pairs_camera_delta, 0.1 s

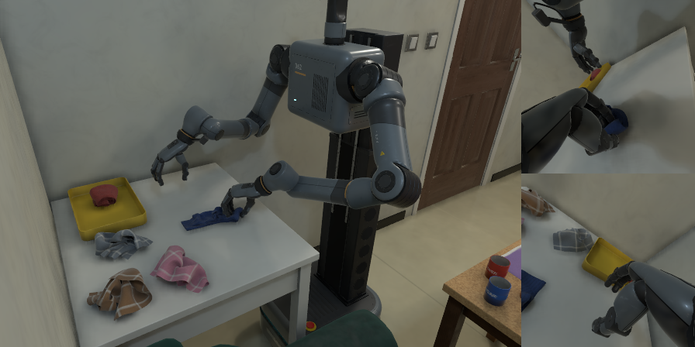R -298 17 1273, -1 89 45, -93 16 -34, 62, tips 17 7 124, 27 86 125, 6 86 124, -16 87 121. L -79 124 1238, -26 84 48, 94 34 -8, 21, tips 16 -26 124, 25 -64 125, 6 -63 125, -14 -66 121. Base. Camera 1477, 0 -89 -46

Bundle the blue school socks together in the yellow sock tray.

R: position x=-1 y=+0 z=+0 grip=+1 thumb thumb_x=+0 thumb_y=-1 thumb_z=+0 index index_x=+0 index_y=+0 index_z=+0 middle middle_x=+0 middle_y=+0 middle_z=+0 ring ring_x=+0 ring_y=-1 ring_z=+0 | L: position x=-2 y=+2 z=+1 rotation rx=+0.4 ry=-1.0 rz=+2.0 grip=-9 thumb thumb_x=+0 thumb_y=-5 thumb_z=+0 index index_x=-1 index_y=+6 index_z=+0 middle middle_x=+0 middle_y=+6 middle_z=+0 ring ring_x=+0 ring_y=+4 ring_z=+0 | base forward=+0 left=+0 turn_left=+0.0
